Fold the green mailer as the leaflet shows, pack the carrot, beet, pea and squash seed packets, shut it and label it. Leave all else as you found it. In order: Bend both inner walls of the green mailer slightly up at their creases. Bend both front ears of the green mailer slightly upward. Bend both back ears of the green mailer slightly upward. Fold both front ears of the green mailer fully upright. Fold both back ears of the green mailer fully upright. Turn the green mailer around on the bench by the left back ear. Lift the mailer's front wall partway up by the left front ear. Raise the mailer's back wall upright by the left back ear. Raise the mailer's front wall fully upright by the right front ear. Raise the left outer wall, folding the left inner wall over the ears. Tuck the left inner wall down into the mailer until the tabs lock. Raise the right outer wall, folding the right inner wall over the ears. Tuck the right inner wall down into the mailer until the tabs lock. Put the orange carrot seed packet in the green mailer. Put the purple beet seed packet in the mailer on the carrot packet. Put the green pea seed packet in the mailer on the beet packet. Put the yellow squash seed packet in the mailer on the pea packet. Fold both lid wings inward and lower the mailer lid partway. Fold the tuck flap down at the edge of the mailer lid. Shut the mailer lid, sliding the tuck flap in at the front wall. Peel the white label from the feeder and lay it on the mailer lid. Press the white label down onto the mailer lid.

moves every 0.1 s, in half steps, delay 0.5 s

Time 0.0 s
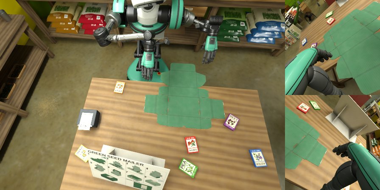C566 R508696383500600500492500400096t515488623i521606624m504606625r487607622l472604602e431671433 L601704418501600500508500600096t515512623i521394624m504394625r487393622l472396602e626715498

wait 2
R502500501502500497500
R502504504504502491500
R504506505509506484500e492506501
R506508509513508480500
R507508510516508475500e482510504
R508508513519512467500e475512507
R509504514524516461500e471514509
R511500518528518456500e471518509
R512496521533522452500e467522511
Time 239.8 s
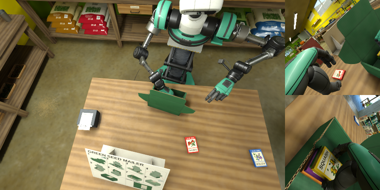C566 R536739350491596474594500466071t515505624i523592625m506591625r490543556l478542551e490723440 L594695335470591470564542564043t515482624i524424625m506424625r490460566l478461560e695675408

Ri500496500r500500502l500500502
R500496500
R500488500r500500502
R500476500r500499501
R500458500
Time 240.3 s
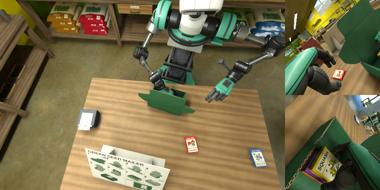C566 R536739350490596474594500466081t515499624i524597625m506594625r490541563l479539557e490723440 L594695335470591470564542564043t515482624i524424625m506424625r490460566l478461560e695675408

R500440500
R488424506498506496500t500506500i500495500m500494500
R466414515496518492500t500511500i500489500m500489500
R441422526494532485500t500512500i500488500m500488500
R420438538493544480500t500511500i500488500m500488500e465516554
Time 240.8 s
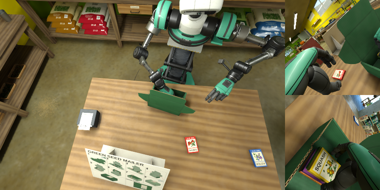C566 R536736350490596474594500466080t515499624i524594625m506594625r490540566l478539559e490722439 L593695335470591470564542564043t515482624i524424625m506424625r490460566l478461560e695675408

R407452545492550474500t500501500i500499500m500499500
R404456546492554474500t501505500i500498500m500498500r500500499l500500499
R404458546492554474500t500502500i500496500m500497500r500501500l501500500
R404458546491554476500t500504500i500495500
R404456546491554476500t500501500i500499500m500499500r500500501e485518564
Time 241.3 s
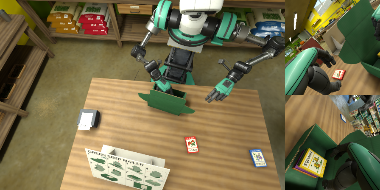C566 R527716353494596472587492451058t515510624i524583625m506583625r490540566l479539559e485718439 L594695335470591470564542564043t515482624i524424625m506424625r490460566l479461560e695675408

R404456546491554476500t500506500i500498500m500498500r500500499e493516552
R409460542492552477500t500501500i500499500m500499500r500499500
R421464536494546478500t500502500i500498500m500498500
R444474526495532484500r500500501
R473488513498516493500
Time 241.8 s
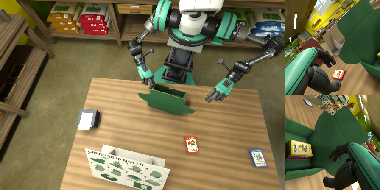C566 R502704365502594465549469419047t515515624i524577626m506577625r490541566l479539559e477723459 L593695335470591470564542564043t515482624i524424625m506424625r490460566l478461560e695675408

R493498502
hold
hold
R500494470513510482500t500501500 L481494476521490505500t500498500i500501500m500501500
R498490442525520463500 L461490451542480514500t501493500i500503500m500503500r500500498l500500498e449520425
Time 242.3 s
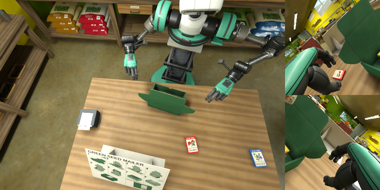C566 R482695374504590457508457410043t515518624i524576626m506576625r490540566l479539559e476726470 L593695335470591470564542564043t515482624i524424625m506424625r490460566l478461560e695676408

R497488420530526453500 L449490435554476518500t500498500i500501500m500501500r499500500l500500499
R496490418531528448500t500503500i500497500m500497500 L448490432557474517500t500493499i500504500m500503500r500500498l500500499
R501490418531530448500t500505500i500495500m500495500 L445492437557472517500t500498500m500504500r500500501l501500501
R509498424530528453500t500507500i500492500m500493500 L442496444552472517500t500496500i500502500m500502500l501500500
R524520443520518470500t500511500i500489500m500489500 L443520470536480512500t501489498i499505499m500505499r500500498l501499498
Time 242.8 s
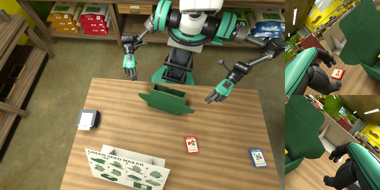C566 R482694369513593465497465406042t515518624i524576626m506576625r490540566l479539559e475722462 L590694331467593481557535574040t515480624i524425625m506425625r490460566l478461560e689678400

R537542463508508486500t500503500i500497500m500497500 L449542495516490505500t500498500i500504500m500503500r500500501l500500501
R536542482501504496500t500507498i499496499m500496499r500500499l500500499 L461542509t499498501i500509501m500509501r500500501l500500501
R529530491t500501500i500497500m500498500l500500501 L473530510t499501502i501508501m500508501
R522524494t500503500i500495500m500496500 L480524510t500498501i500504500m501504500e497502498
R519522494m500496501l500500501 L483522510t500495500i500506500m500506500
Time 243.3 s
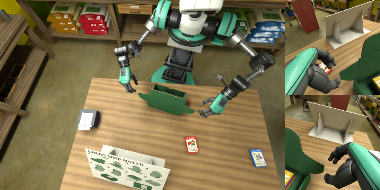C566 R484693351544588483468497405031t515524625i524569626m506570625r490540566l479539559e478713443 L576692317454588515536503593031t515475624i524429625m506429625r490460566l479461559e671681384

R511514496t500504500i500494500m500495500 L489512504t500494500i500506500m500505500
Rt500504500i500495500m500495500 Lt500494500m500505500
Rt500504500i500494500m500495500 Lt500494500i500507500m500506500
Rt500504500i500494500m500495500 Lt500494500i500506500m500505500
Rt500504500i500494500m500495500 L502500501t500494500m500505500
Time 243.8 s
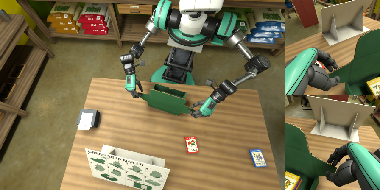C566 R492702346547587483466500406017t515530624i524562626m506563625r490540566l479539560e482717441 L567702319453587517534500594017t515470625i524438625m506438625r490460566l479461560e666684380

Rt500504500i500497500m500495500 Lt500497499i499503499m500501499
Rt500504500i500500499m500495500 Lt501488495i498507497m500505497r500500498l500500499
Rt500504499i499495499m500498499 L500500500t502479491i497511495m499509495r500500497l500500497
Rt501513495i498490497m499494496r500501498l500500498 Lt503474488i497513494m499511494l501500497
Rt502522490i496486494m499490493r500500497l501500497 Lt503476489r500500497
